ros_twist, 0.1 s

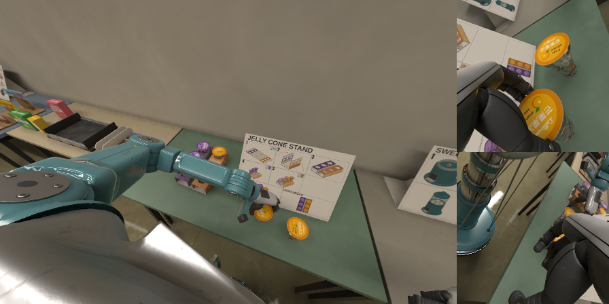R 320 -323 233, 2 -14 -99, -12 98 -14, 42, tips 15 8 118, 15 86 118, 6 44 74. L 392 68 102, 0 0 -100, -68 74 0, 65, tips 15 -6 125, 21 -86 125, 4 -85 125. Base. Head 33 45. Camera 109 44 676, 59 38 -71, 54 -84 0

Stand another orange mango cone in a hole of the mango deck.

right_twist: {linear: {x: 0.000, y: 0.000, z: 0.000}, angular: {x: 0.00, y: 0.00, z: 0.00}}
right_gripper: {position: 0.042}
right_thumb: {thumb_x: 0.000, thumb_y: 0.000, thumb_z: 0.000}
right_index: {index_x: 0.000, index_y: 0.000, index_z: 0.000}
right_middle: {middle_x: 0.000, middle_y: 0.000, middle_z: 0.000}
left_twist: {linear: {x: 0.004, y: 0.015, z: 0.197}, angular: {x: 0.00, y: 0.00, z: 0.00}}
left_gripper: {position: 0.050}
left_thumb: {thumb_x: 0.000, thumb_y: 0.000, thumb_z: 0.000}
left_index: {index_x: 0.000, index_y: 0.000, index_z: 0.000}
left_middle: {middle_x: 0.000, middle_y: 0.000, middle_z: 0.000}
cmd_vel: {linear: {x: 0.000, y: 0.000}, angular: {z: 0.00}}
head: {pan: 0.00, tilt: 0.00}
